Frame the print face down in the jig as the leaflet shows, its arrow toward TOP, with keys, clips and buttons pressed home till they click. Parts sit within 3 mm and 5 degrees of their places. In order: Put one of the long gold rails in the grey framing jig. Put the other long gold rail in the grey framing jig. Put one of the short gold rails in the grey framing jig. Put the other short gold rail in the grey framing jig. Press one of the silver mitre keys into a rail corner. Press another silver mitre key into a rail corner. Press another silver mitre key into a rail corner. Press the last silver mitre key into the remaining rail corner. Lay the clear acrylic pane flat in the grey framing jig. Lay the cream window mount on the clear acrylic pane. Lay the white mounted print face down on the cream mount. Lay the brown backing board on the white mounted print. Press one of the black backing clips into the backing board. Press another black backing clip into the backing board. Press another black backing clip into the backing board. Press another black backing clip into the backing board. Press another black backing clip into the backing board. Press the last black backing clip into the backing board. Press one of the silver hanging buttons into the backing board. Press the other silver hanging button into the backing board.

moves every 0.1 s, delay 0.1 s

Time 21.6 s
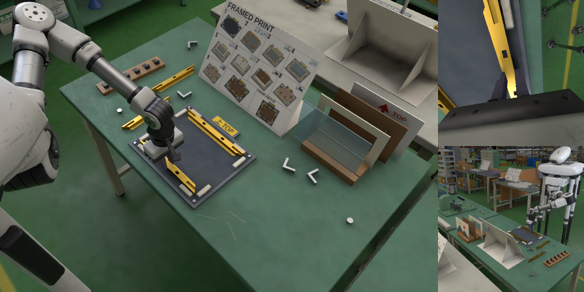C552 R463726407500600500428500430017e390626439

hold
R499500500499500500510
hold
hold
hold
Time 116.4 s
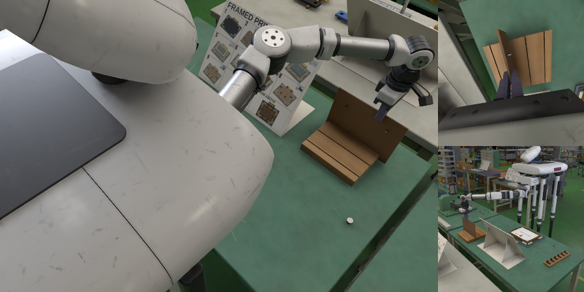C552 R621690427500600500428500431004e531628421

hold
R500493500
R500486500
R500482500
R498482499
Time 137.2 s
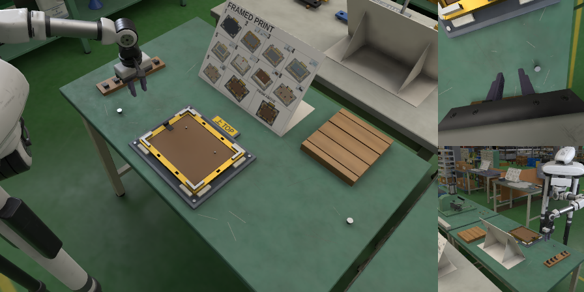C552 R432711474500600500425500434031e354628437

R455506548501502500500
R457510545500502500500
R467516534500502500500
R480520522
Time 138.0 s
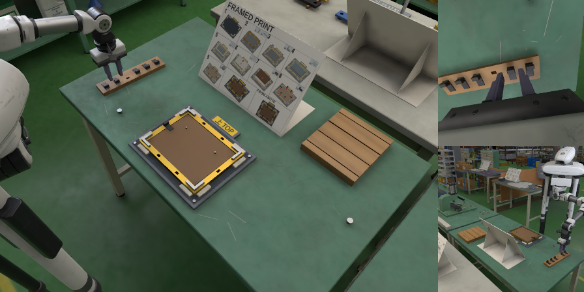C552 R407719500500600500422500437031e349637436

hold
R500506501
R500512502
R500515501
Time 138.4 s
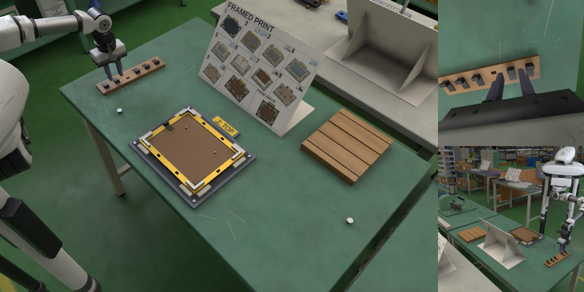C552 R407719500500600500422500437031e349637436

R500512500
R500507500
hold
hold
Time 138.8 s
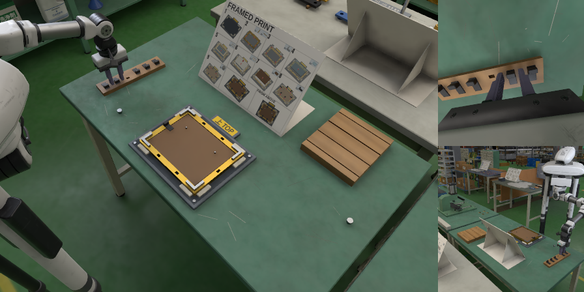C552 R407724500500600500422500437031e349640436

R500500500500500500469
hold
hold
hold
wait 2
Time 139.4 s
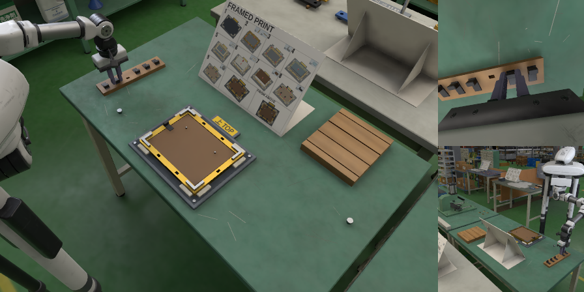C552 R407725500500600500422500437017e349640436

hold
hold
R501491500
R504483498500498500500
R516477490500491501500
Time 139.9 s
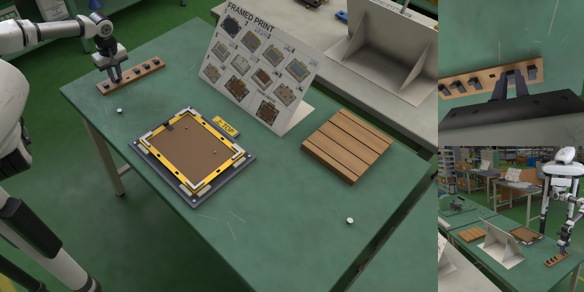C552 R407722500500600500423500437017e349639436

R531477480500482501500
R544482472500475500500
R551488467500471500500
R554493465500469500500
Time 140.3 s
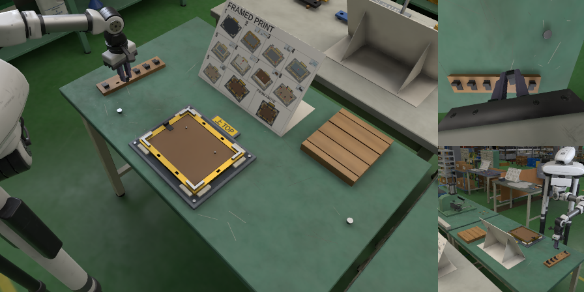C552 R421714491500600500444500417017e352633437

R555495465500468500500
R555497465499467500500
R555497465499467500500
R555498464500468500500
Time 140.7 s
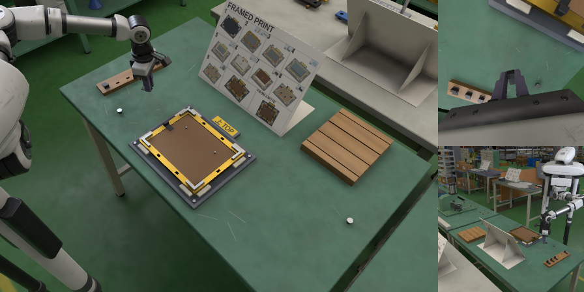C552 R445712477499600500487500401017e364628441

R555499464500468500500
R555501464500468500500
R554502465500468500500
R554504466500468500500
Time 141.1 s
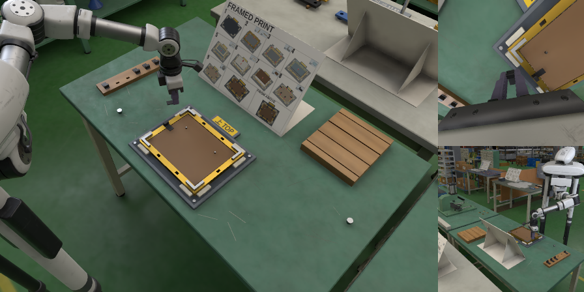C552 R468712462499600500533500406017e382627445

R552508467500469500500
R540515474500476500500
R526519483501485500500
R512513492501492499500
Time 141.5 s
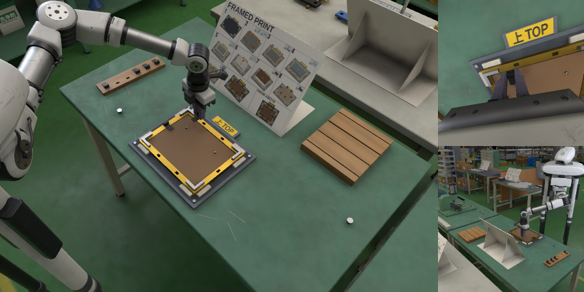C552 R488717450499600500566500425017e402628445

hold
hold
hold
hold
R501503500
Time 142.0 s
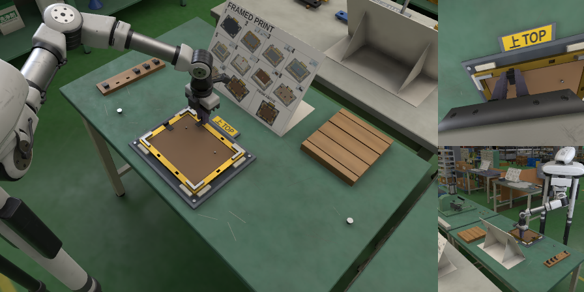C552 R490719448500600500570500428017e405630445

R501506500
R501508500
R500507501
R500505500
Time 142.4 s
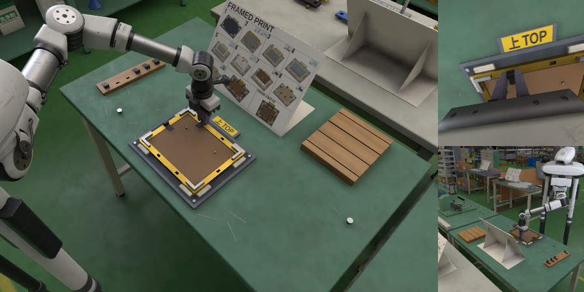C552 R490721448500600500570500428017e406631445

hold
hold
R500506500
R500509500
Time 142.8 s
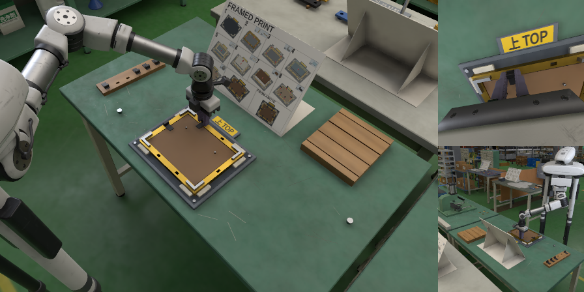C552 R490721448500600501570500428017e406632445

R499510500
hold
hold
R500505500
R500502500499500501511
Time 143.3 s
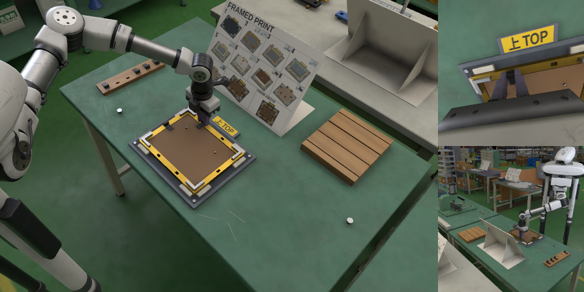C552 R490722448501600501570500428017e406632445

hold
hold
hold
hold
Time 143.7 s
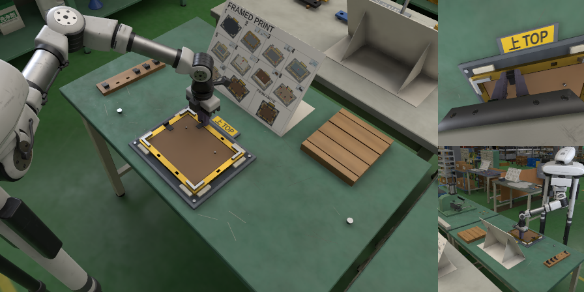C552 R490722448500600500570500428017e406632445

hold
hold
hold
hold
R498488502500499500500
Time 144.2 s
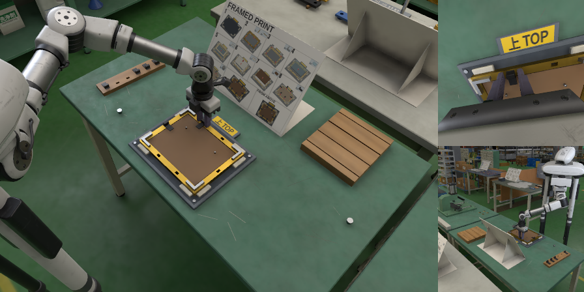C552 R490722448500600500570500428028e406632445

R494477506500497500503
R483474518500489500500
R471480530500481500500
R462487539500475500500
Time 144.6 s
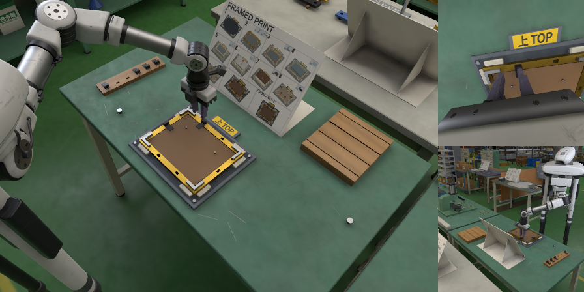C552 R485714453500600500577500436028e402628445

R459493542500473500503
R458496543500472500500
R457498544500472500500
R457499544500472501500
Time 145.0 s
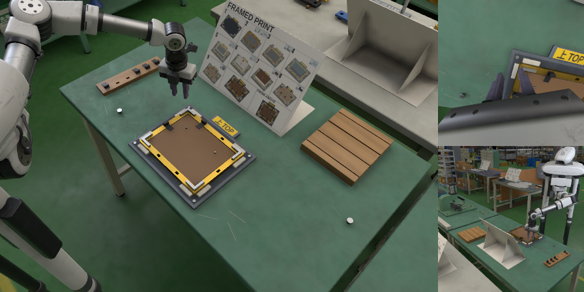C552 R468711471500600500596500471031e388624445

R457500544500473501500
R458501543500473500500
R457502543500472500500
R457502543500472500500
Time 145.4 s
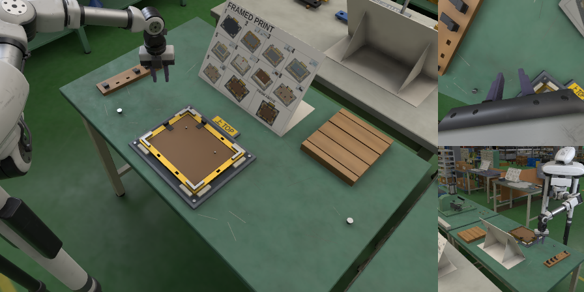C552 R449711489500600500599500512031e378625444

R458504544500472501500
R459507543500473501500
R461511540500475500500
R469516530501481500500
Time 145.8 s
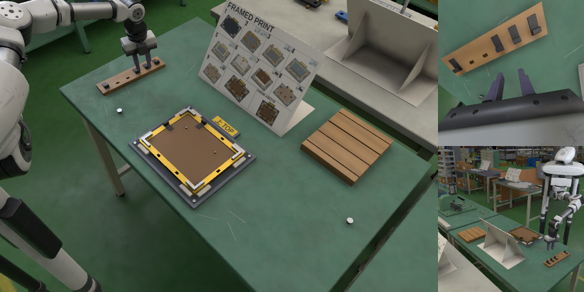C552 R431713507500600499587500550031e373628444

R481519519501488501500
R492513509501494501500
hold
hold
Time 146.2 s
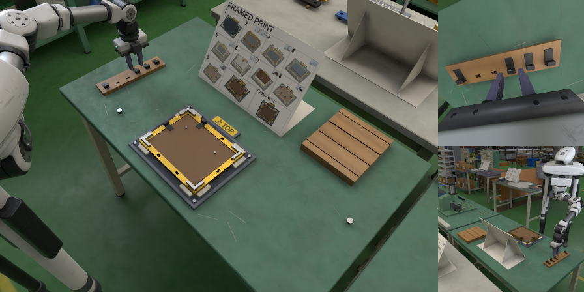C552 R424719515500600500577500563031e374634445

hold
hold
R501507499
R502513498
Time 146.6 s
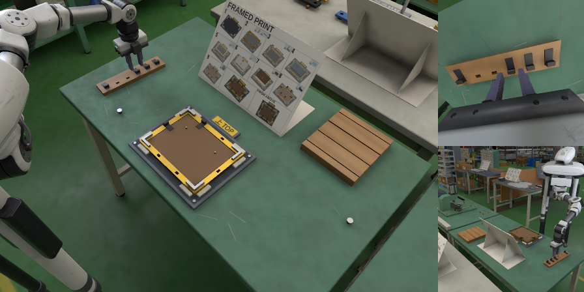C552 R424718515500600500577500563031e374634445

R502515498
R501513500
R500508500
hold
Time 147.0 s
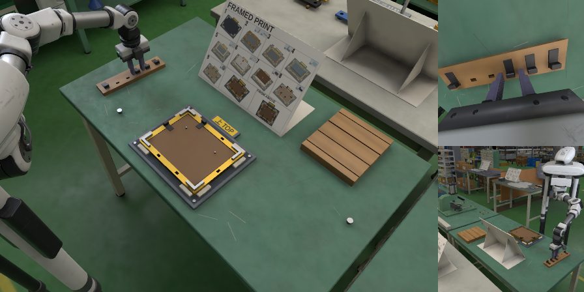C552 R425724514500600500578500563031e374637445

R499500500
R499500500500500500469
hold
hold
hold
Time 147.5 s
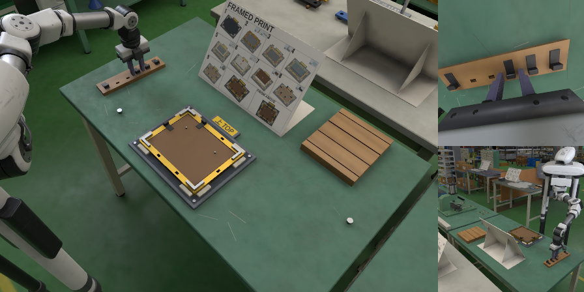C552 R424725514500600500578500563031e374637445

hold
hold
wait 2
R500492500
R501484497500501500500
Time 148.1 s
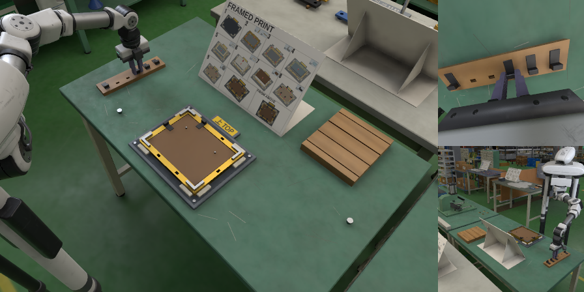C552 R424725514500600500578500563017e374637445

R505478485500507500500
R510478469499513500500
R514481455499519500500
R517487446499523499500
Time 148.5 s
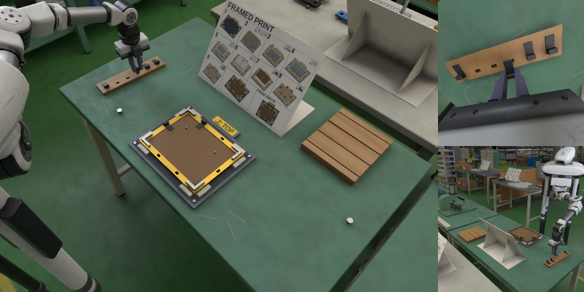C552 R427717508500600500583500555017e370630443

R518492442500525499500
R518494441500526500500
R518495440499526500500
R519496440499526500500
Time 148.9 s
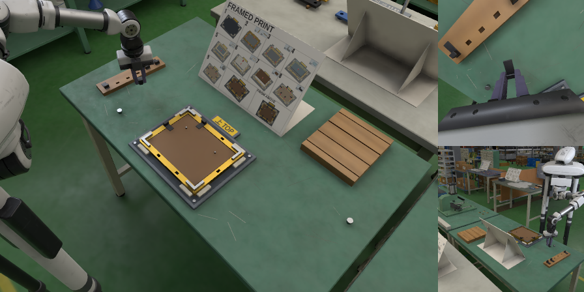C552 R434713484500600501597500523017e363621439

R519497441499525500500
R519499441499525500500e501495499
R518499440499526499500
R518499440499526499500
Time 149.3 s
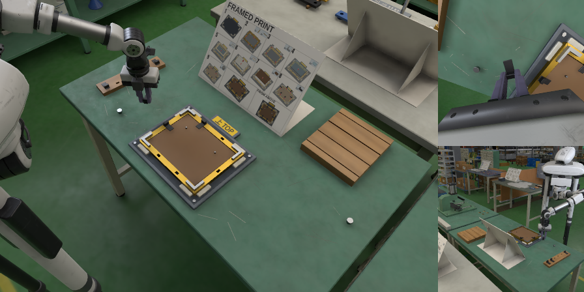C552 R442712459500600500599500486017e363616438

R518500441500525500500e510508506
R519502441500525500500e514515509
R518505442499525500500e521513509
R517509445499524500500
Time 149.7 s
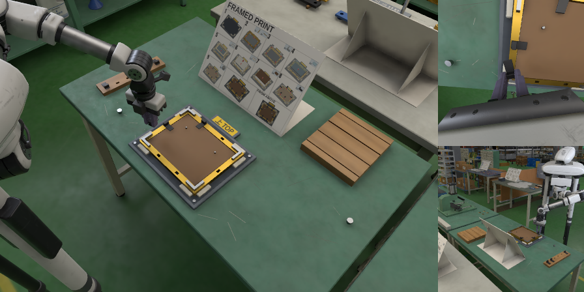C552 R450712434500600501587500451017e367618440

R513514457500518500500
R508517472500511500500
R503512487499505500500
R501505496
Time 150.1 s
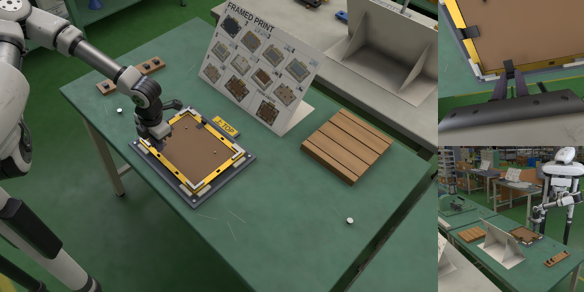C552 R455717416500600500571500429017e378622443

hold
hold
R500504500
R499508499
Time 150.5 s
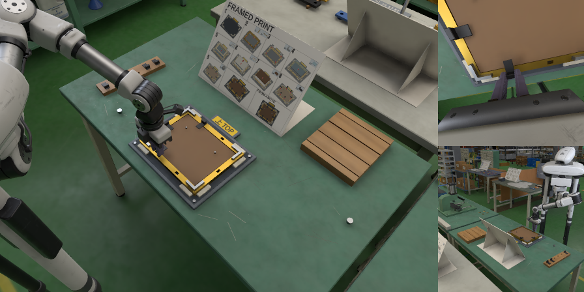C552 R456719415500600500570500428017e379623444

R499509499
R499509499
hold
hold
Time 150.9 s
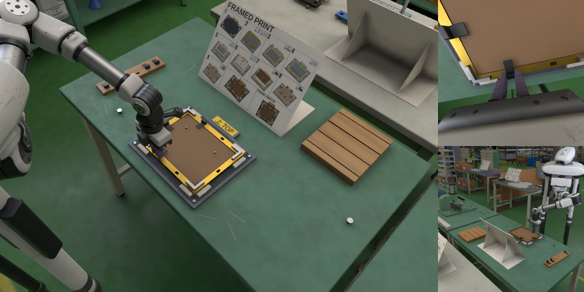C552 R455722414500600499570500428017e379625444

R500502500500501500500
hold
hold
R500506500
R500509500
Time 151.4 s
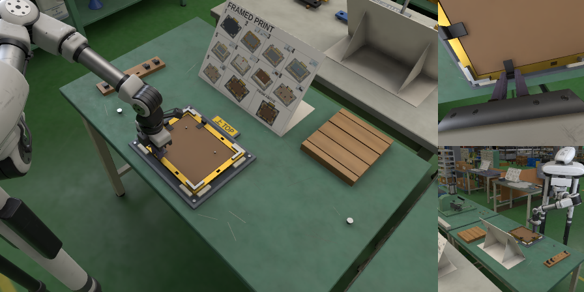C552 R455722414500600500569500428017e379625444

R500510500
R500509500
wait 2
R500505500
R500502500500500500511
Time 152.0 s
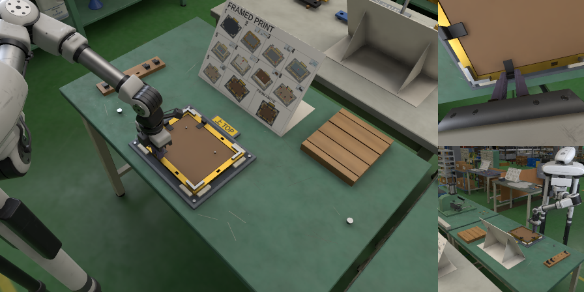C552 R455723415500600500569500428017e380626444

hold
hold
hold
R500499500
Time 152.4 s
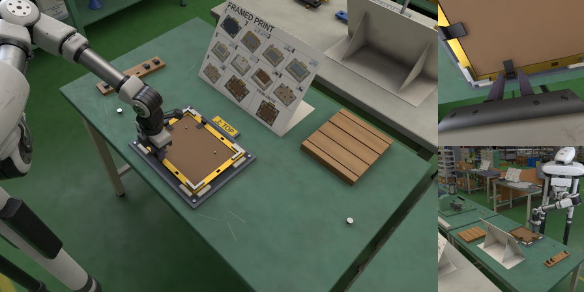C552 R455723415500600500569500428028e380626444

hold
hold
hold
R499488502500498500500
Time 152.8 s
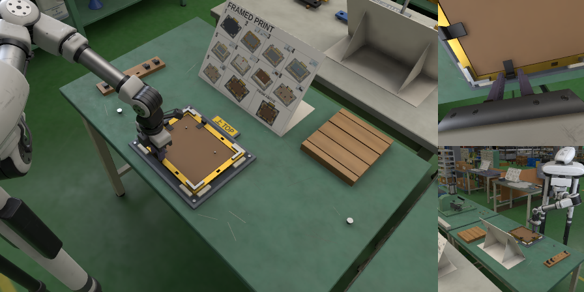C552 R455723415500600500569500428028e380626444

R495477507500496500503
R485475522500489500500
R475480537500481500500
R468487547500475500500
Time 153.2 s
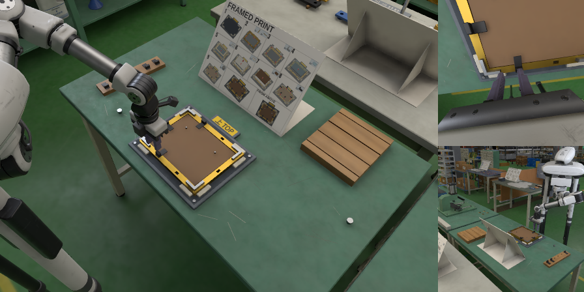C552 R451714421500600500577500436028e374621442

R465493550500473500500
R464496551500472500500
R464498551500472500500
R464499552500472500500
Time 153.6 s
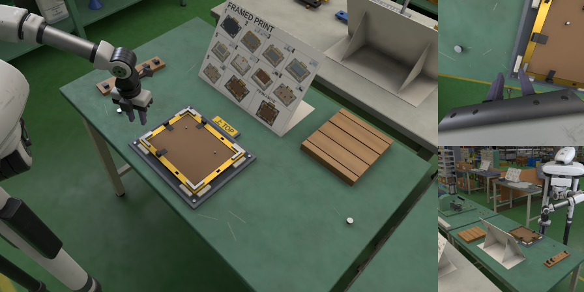C552 R438711439500600500594500466031e355617435

R464500552500473501500
R464500551500473501500
R464501551500472500500
R464502551500472500500
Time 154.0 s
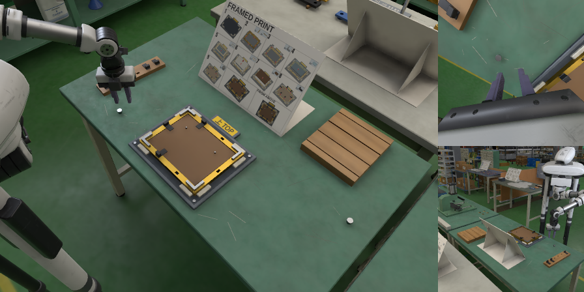C552 R421711463500600500599500511031e345617430

R464504551500473501500
R464507551500473501500
R466510548501474501500
R474516536501480500500
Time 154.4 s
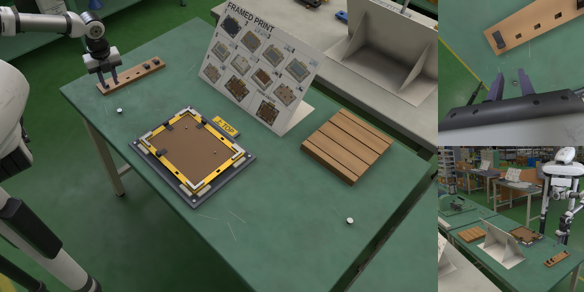C552 R405713485500600499587500550031e342621429

R484519523501488500500
R493514511501494500500
hold
hold
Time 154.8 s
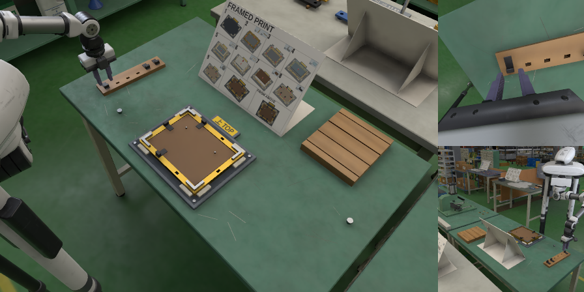C552 R399719493500600500577500564031e343627431

hold
hold
R500506500
R499513500
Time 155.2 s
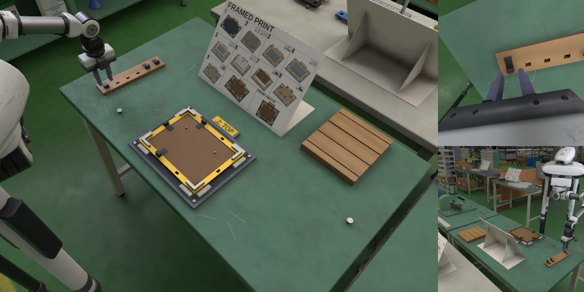C552 R399719493500600500577500563031e343626431

R499515500
R500513500
R500507500
hold
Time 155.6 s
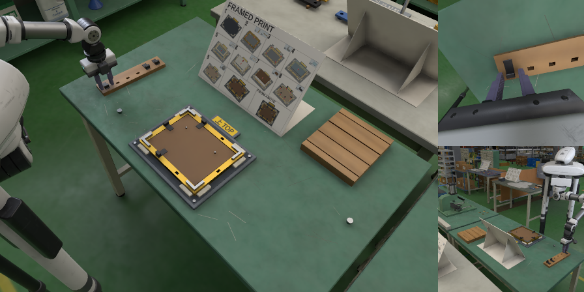C552 R399725493500600500577500563031e343629432

hold
R500500500499500500469
hold
hold
hold
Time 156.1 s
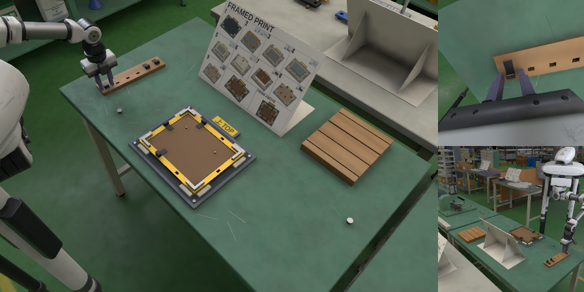C552 R399725493500600499577500563031e344630432

hold
hold
hold
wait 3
R500492499
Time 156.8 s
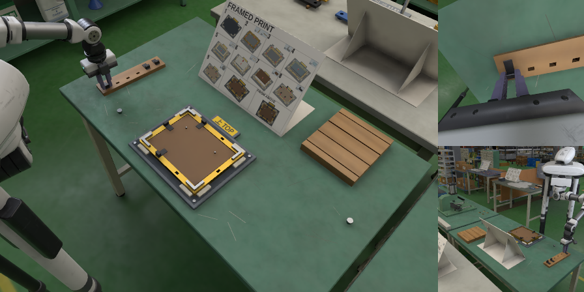C552 R399725493500600499577500563017e344630432

R502484497501501500500
R510479487501506500500
R520478474500512500500
R530482461499518500500
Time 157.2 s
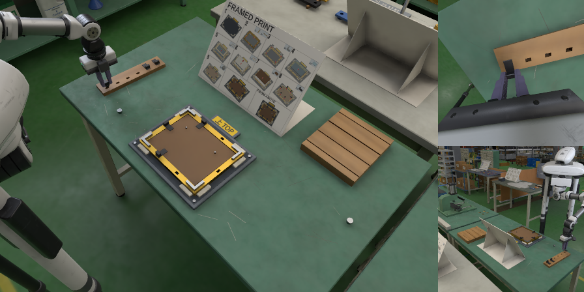C552 R402718489500600501581499559017e343626431

R535488454499521500500
R537492451500522500500
R538494451500522500500
R538495450499522500500
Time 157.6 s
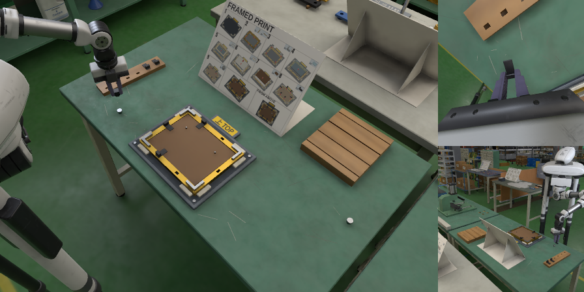C552 R416713470500600501595500532017e344619430

R537497450499522500500
R537498450500522500500e518499510
R538498450500523499500
R538498450499523499500
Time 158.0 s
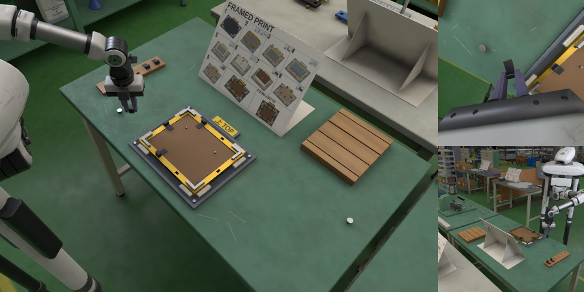C552 R432712449500600501600500499017e351616433

R538498450499522500500
R537499450500522500500
R537500450500522500500
R537501450499522500500
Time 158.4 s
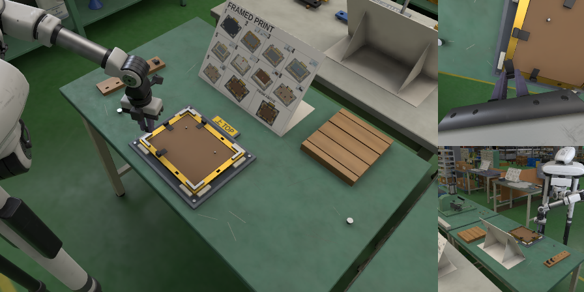C552 R448712428500600500594500466017e365617439

R537502450499522500500
R537505451500522499500
R535509454500521499500
R527514464500516500500
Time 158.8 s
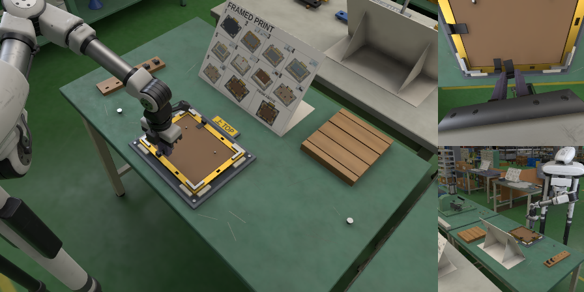C552 R464713407500600500579500438017e387619443

R518517476500510500500
R508512488499505499500
hold
R500500500
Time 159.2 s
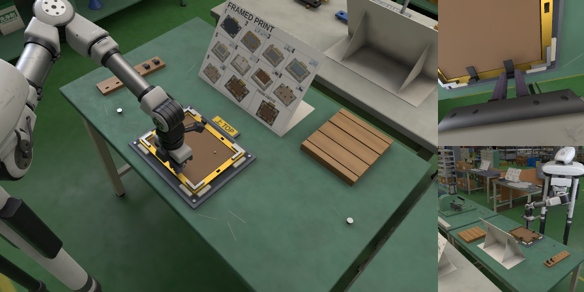C552 R471719399500600500570500428017e402624444

hold
hold
hold
R499504500
R499507500
